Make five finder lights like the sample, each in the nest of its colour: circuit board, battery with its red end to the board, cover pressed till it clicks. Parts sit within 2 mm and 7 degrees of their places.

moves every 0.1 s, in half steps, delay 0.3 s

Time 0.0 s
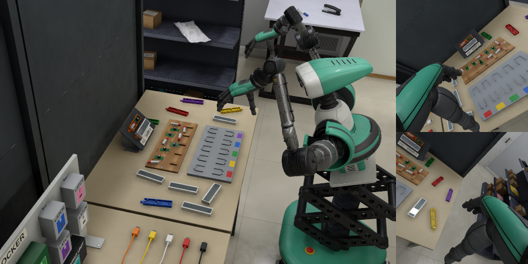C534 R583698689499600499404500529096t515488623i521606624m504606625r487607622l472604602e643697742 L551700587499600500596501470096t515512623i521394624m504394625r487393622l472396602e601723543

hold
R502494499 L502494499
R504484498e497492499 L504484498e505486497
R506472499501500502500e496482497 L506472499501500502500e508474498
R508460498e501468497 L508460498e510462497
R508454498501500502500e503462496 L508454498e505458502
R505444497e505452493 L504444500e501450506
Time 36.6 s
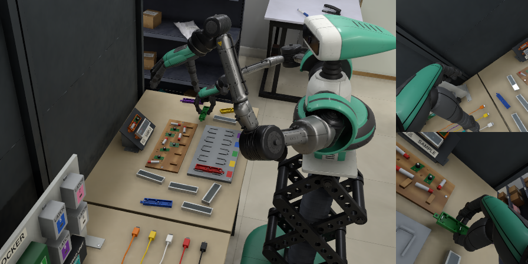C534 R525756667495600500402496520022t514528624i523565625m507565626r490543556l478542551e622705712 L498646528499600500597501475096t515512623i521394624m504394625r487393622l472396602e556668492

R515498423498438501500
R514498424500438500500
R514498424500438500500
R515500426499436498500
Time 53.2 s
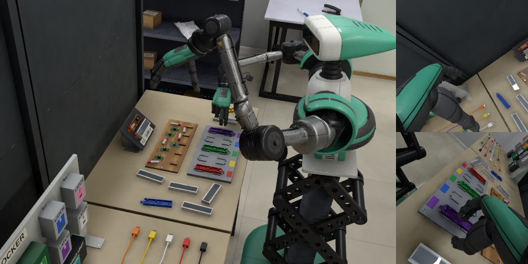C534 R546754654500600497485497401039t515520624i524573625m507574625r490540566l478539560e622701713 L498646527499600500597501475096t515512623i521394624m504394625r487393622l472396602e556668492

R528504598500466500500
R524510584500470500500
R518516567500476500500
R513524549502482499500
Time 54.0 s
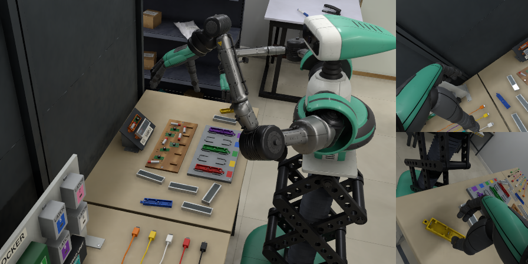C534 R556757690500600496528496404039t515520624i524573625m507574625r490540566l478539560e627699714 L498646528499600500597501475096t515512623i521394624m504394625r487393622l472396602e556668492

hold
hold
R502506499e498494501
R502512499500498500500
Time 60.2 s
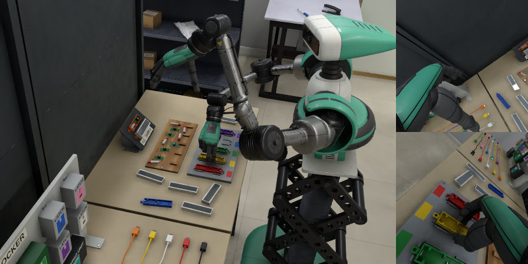C534 R531761595499600497477497403022t515527624i523564626m507564626r490542556l478542551e587713686 L497646528499600500597501475096t515512623i521394624m504394625r487393622l472396602e556668492

Rt500499500i500502500m500502500
Rt500498500i500503500m500503500
Rt500495500i500506500m500507500r500500501l500499501
Rt500494500r500499502l501497503
Rm500503500r500499506l501498505
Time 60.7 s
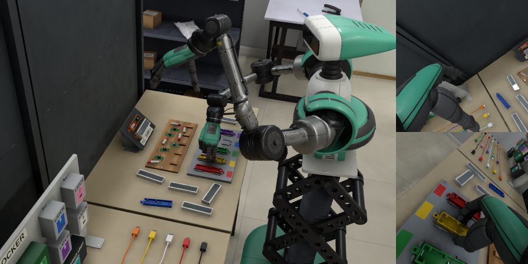C534 R531762595499600497477497403026t515525625i524566626m507566626r490542556l478542551e587714686 L497646528499600500597501475096t515512623i521394624m504394625r487393622l472396602e556668492

Ri500501500r500499505l501499503
Rl500501504
Rt501499500r500500502l500500504
Rr500500502
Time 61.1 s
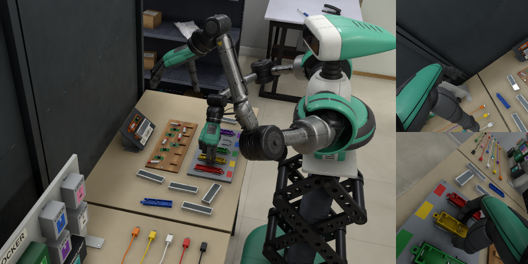C534 R531762595499600497477497403036t515521625i524571626m507572626r490541559l478539553e587714686 L497646527499600500597501475096t515512623i521394624m504394625r487393622l472396602e556668492

Rr500500502l501499503
Rr500500502l501500501
Rr500500502l501500501
Rt500500499 Lr500502500
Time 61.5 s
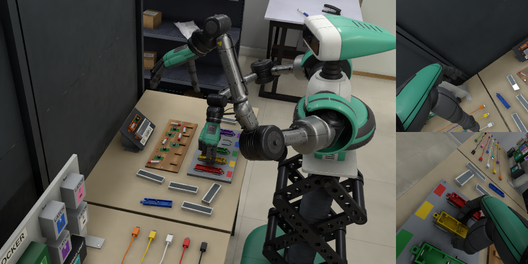C534 R531762595499600497477497403037t515519624i524572626m507571626r490541564l478539559e587714686 L497646528499600500597501475096t515512623i521394624m504394625r487393622l472396602e556668492

Li501500500m501500500r500520501l501508504
Rt500501500 Li502500500r501552487l503537506
Rt500503501 Li502500500m502500500r502562458l507561486
Lr502542447l506554460
Rt500502500m500500499 Lr502515460l505527456
Lr501502486l501504473
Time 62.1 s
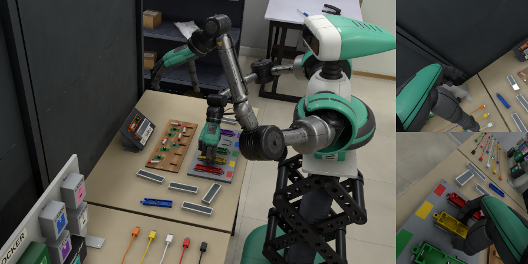C534 R531762595499600497477497403037t515520624i524572626m507571626r490541566l479539560e587714686 L497646528499600500597501475096t515512623i522395624m505394625r488432617l474420609e556668492

Rt500501500 Lr500500498l500500491
R500498500 L500500500t500498501i501506501m500503500r500500497l500499495
R501490502 L500508500500496500500t500492501i501511501m500508500l500500496
R502480504500502500500 L498522501500490500500t500489501i500514501m500512500e512510483
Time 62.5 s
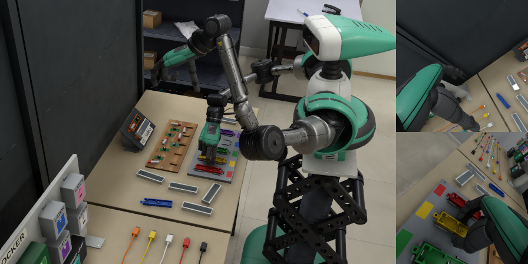C534 R531762595499600497477497403034t515522624i524572626m507571625r490541566l479539560e587714686 L498646528499600500597501475096t515512623i523394624m506394625r490460569l479462565e556668492

R502470517500508500500 L496538502500482500500t500487501i500512500m500512500e522514471
R505464533500514500500t500497500i500502500m500502501 L495552503500476500500t500488500i500511500m500512500e523516471
R510468560500522500500i500503500m500503501 L494572505500468500500t500488500i500511500m500512500e520528468
R510474580499530498500m500503500 L490586507501462502500t500488500i500512500m500512500e520534472
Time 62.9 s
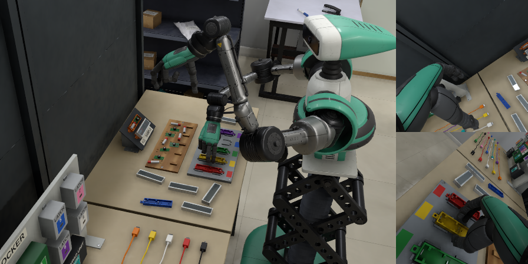C534 R531760595499600497477497403034t515523625i524572626m507571625r490541566l479539560e587713686 L497648528499600500598501478086t515505624i524406626m506401625r490460566l479461560e556669491

R509476596499536498500 L487596509501456502500t500488500i500510500m500512500e521532474
R515484602502538499500 L488608508500452500500t500490500i500505500m500505500e513536482
R515484606502540499500 L488610508500450500500t500497500i500503500m500505500e508530489
R515488606502540499500 L487610506500450500500t500498500m500503500e504532494
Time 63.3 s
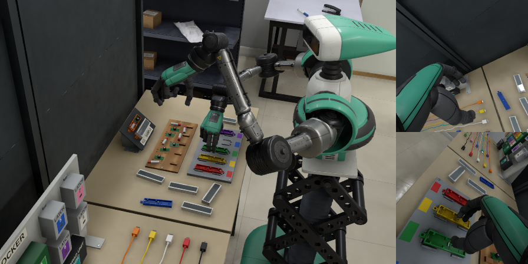C534 R533753606499600497463497407039t515520625i524574626m507574626r490541566l479539560e594709695 L495661529499600500600501500057t515490624i524420626m506417625r490460566l479461560e561674485

R515488606502540499500 L486608507499450503500t500496499i500504499m500504499
R514488605502540499500 L486610507498450501500t501479495i499511498m500510497r500499498l500499498
R514486605501540497500 L487610509498450501500t500496500i500502500m500502500r500499500l500499500
R513486607501540497500 L488610508500450500500t500504501i500496501m500498501l500500501
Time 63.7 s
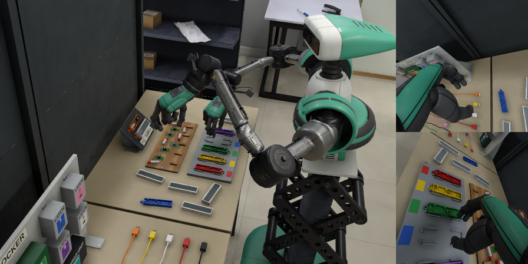C534 R536750628499600498438497421040t515520625i524575626m507574625r490541566l479539560e610704708 L493683530498600500594502534042t515482625i524426626m506425625r490460566l479461560e563680482

R513486607500540500500 L488610508501452502500t499511502r500500501
R513486607500540500500 L486608507499450503500e477532529
R515488606502542499500 L486610507498450501500
R513486607502542499500 L487608509498450501500
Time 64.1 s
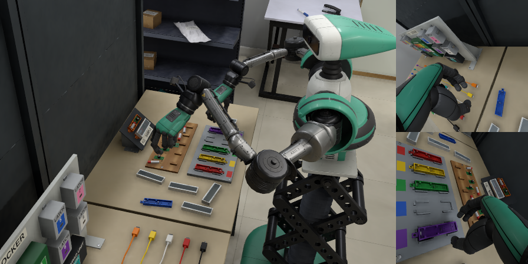C534 R539747652499600498417498445040t515520625i524575626m507575625r490541566l479539560e631695716 L489709532498600499573502568033t515477624i524428625m506428625r490459566l478461560e559689486

R512486606502540499500 L487610506500450500500
R513486607501540497500 L487608506498452501500e477540547
R515486606501540497500 L487600506498456501500e478536546
R515486606500540500500 L489586505498462501500e482532545
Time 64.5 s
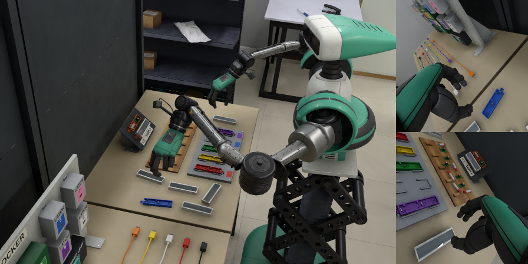C534 R542745672498600499405498468040t515520625i524575626m507575625r490541566l479539560e641689717 L487729533498600498549503587039t515480624i524426626m506426625r490460566l478461560e555695492

R514488600500538500500 L493570504500470500500
R511488595502536499500 L495554503501478502500
R510490580502530499500 L496540502501488502500
R508490565502526499500 L498526501500494500500
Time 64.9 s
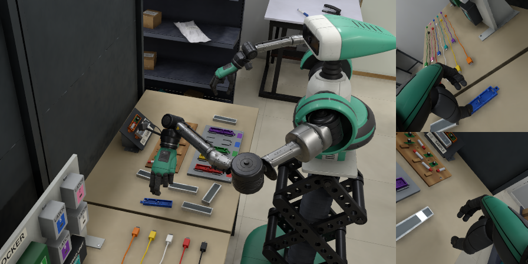C534 R545742693499600499400499496040t515520625i524575626m507575625r490541566l479539560e651683716 L484750534499600496520504598039t515480624i524426626m506426625r490460566l478461560e551703502

R507492550502520499500 L500512500
R504496536500514500500
R503498519
R501498506500502500500
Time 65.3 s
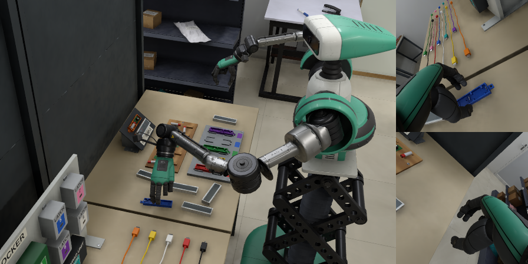C534 R547740710499600499402499518040t515520625i524575626m507575625r490541566l479539560e655680715 L483759535499600497509503600039t515480624i524426626m506426625r490460566l478461560e550707506

hold
hold
L500506500
L500512500
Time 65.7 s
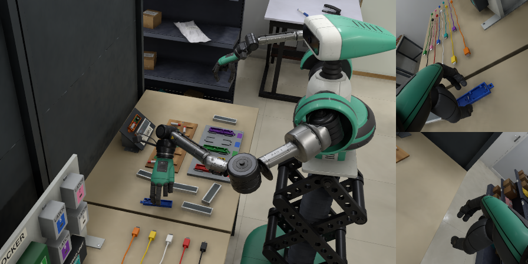C534 R548739715499600499403499525040t515520625i524575626m507575625r490541566l479539560e656680715 L483759535499600497509503600039t515480624i524426626m506426625r490460566l478461560e550707506

L500520500
L501520497t500497500i500504500m500502500
L501520497t500492500i500509500m500508500
L502516499t500488500i500513500m500512500
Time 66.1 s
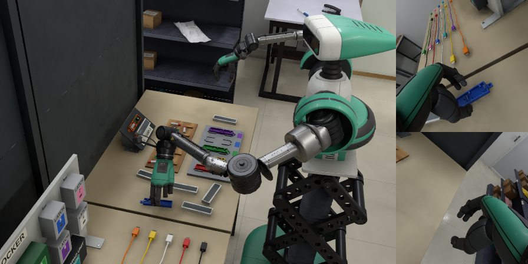C534 R548739715499600499403499525040t515520625i524575626m507575625r490541566l479539560e656680715 L483761535499600497509503600039t515480624i524426626m506426625r490460566l478461560e550707506

L500510500t500489500i500513500m500512500
Li500504499m500505500
Lt501497499m500501499l501500499
Lt501492498i499504498m500502498r500500498l501500498
